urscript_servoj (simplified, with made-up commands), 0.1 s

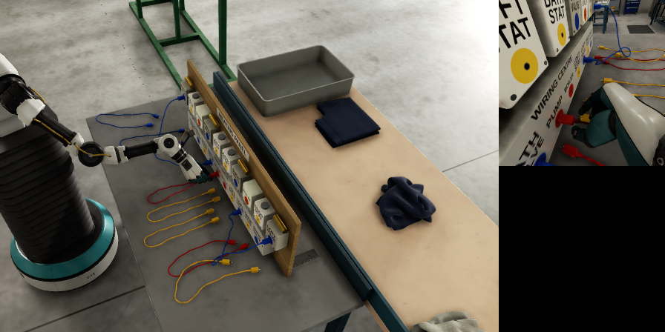R joints 27 42 58 -8 -59 116, 503 -716 68, 60 -22 -77, -35 -94 0, 11, tips 15 29 124, 15 66 125, 6 43 74, -10 40 66, -21 39 60. Torso joints 369. Base. Camera -288 -1763 1506, 48 49 -72, 74 -67 4
servoj([0.4692, 0.7257, 1.0091, -0.1340, -1.0316, 2.0317])
rq_move(227)
set_thumb([0.015, 0.029, 0.124])
set_index([0.015, 0.066, 0.125])
set_middle([0.006, 0.043, 0.074])
set_ring([-0.010, 0.040, 0.066])
set_little([-0.021, 0.039, 0.060])
set_torso([0.369])
set_base([0.000, 0.000, 0.0000])

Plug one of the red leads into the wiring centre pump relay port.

servoj([0.4720, 0.7251, 1.0047, -0.1340, -1.0291, 2.0301])
rq_move(240)
set_thumb([0.015, 0.033, 0.124])
set_index([0.015, 0.061, 0.125])
set_base([0.000, 0.000, 0.0001])
